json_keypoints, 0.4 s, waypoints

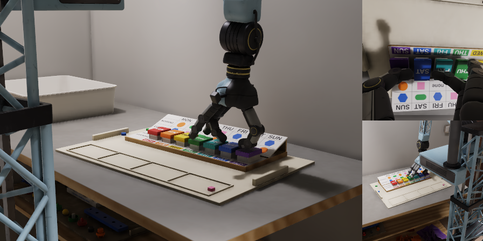R 588 -94 855, 1 8 -100, 9 99 8, 41, tips 0 -34 157, 30 111 168, 0 31 160, -30 111 167. Camera -505 -773 1199, 77 60 -22, 61 -79 0
{"arm": {"points": [586.9, -103.7, 974.6, 585.4, -124.8, 852.6, 591.0, -64.0, 857.4], "thumb": [0.0, -34.0, 157.5], "index": [30.3, 111.1, 167.7], "middle": [0.0, 30.6, 160.2], "ring": [-30.3, 111.2, 167.2]}}

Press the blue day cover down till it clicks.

{"arm": {"points": [587.6, -86.5, 982.5, 587.3, -104.4, 859.9, 592.5, -43.4, 866.5], "thumb": [0.0, -34.0, 158.3], "index": [30.3, 120.4, 160.5], "middle": [0.0, 30.0, 160.1], "ring": [-30.3, 120.4, 160.1]}}
